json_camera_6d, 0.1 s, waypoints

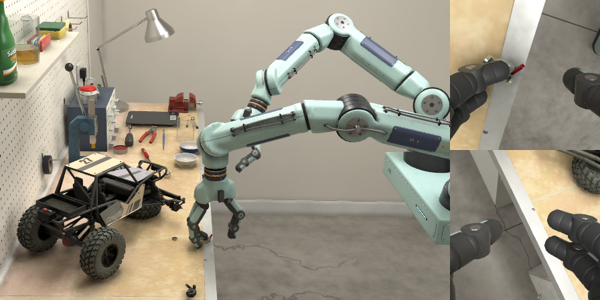R 17 34 1922, -44 88 -16, -87 -37 32, 45, tips 0 -35 177, 15 32 178, -15 33 178. L -28 235 1718, -1 93 37, 92 -13 38, 68, tips 0 51 176, 15 -24 174, -15 -53 177. Camera 860, 4 -93 -36
{"right": {"position": [0.017, 0.034, 1.922], "rotation": [-0.224, -0.282, -0.933, -0.870, -0.374, 0.322], "gripper": 0.045, "thumb": [0.000, -0.035, 0.177], "index": [0.015, 0.032, 0.178], "middle": [-0.015, 0.033, 0.178]}, "left": {"position": [-0.028, 0.235, 1.718], "rotation": [-0.399, -0.342, 0.851, 0.917, -0.134, 0.376], "gripper": 0.068, "thumb": [0.000, 0.051, 0.176], "index": [0.015, -0.024, 0.174], "middle": [-0.015, -0.053, 0.177]}}

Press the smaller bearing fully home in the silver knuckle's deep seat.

{"right": {"position": [0.014, 0.036, 1.922], "rotation": [-0.224, -0.280, -0.933, -0.871, -0.371, 0.321], "gripper": 0.046, "thumb": [0.000, -0.035, 0.177], "index": [0.015, 0.033, 0.178], "middle": [-0.015, 0.033, 0.178]}, "left": {"position": [-0.021, 0.260, 1.728], "rotation": [-0.401, -0.325, 0.857, 0.915, -0.189, 0.357], "gripper": 0.081, "thumb": [0.000, 0.051, 0.177], "index": [0.015, -0.058, 0.180], "middle": [-0.015, -0.049, 0.179]}}
